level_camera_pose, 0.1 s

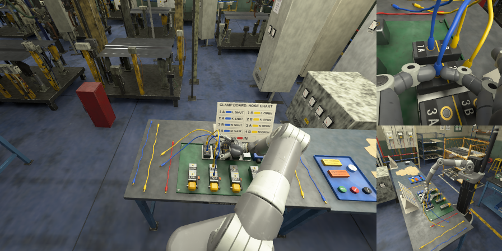R 199 911 679, -83 46 30, 30 -8 95, 6, tips 0 -18 158, 30 94 176, 0 11 159, -30 94 177. Base. Head -13 45. Camera 994, 0 71 70, 100 0 0
R550728420417546530530492595006t500500500i500500500m500500500r500500500 B500500500 E500500

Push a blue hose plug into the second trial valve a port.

R549729420417547530530492595000t500511494m500482488
